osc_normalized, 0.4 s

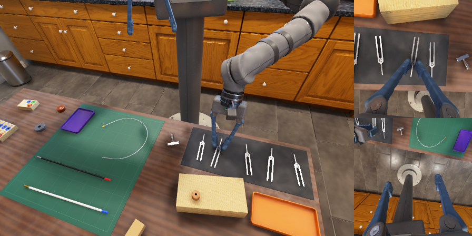R 389 -146 314, 0 0 -100, 0 -100 0, 124. L 637 57 19, 34 -16 -93, -42 -91 0, 14. Camera 991 -71 557, -67 -2 -74, 3 100 -5

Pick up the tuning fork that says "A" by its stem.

[0.000, 0.000, 0.000, 0.000, 0.000, 0.000, -1.00, -0.005, -0.003, 0.012, 0.000, 0.000, 0.000, 0.88]
